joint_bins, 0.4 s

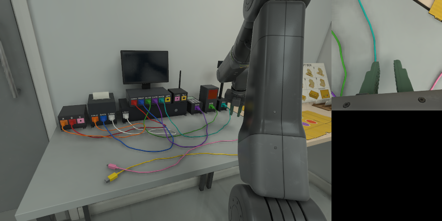R joints 25 36 82 -11 44 31, 546 -334 875, 23 -25 -94, -76 -65 -1, 22. Torso joints 330. Base. Camera -60 241 1195, 87 -31 -39, -32 -95 3

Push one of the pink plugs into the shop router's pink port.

145 123 142 110 127 181 52 128 128 128 128
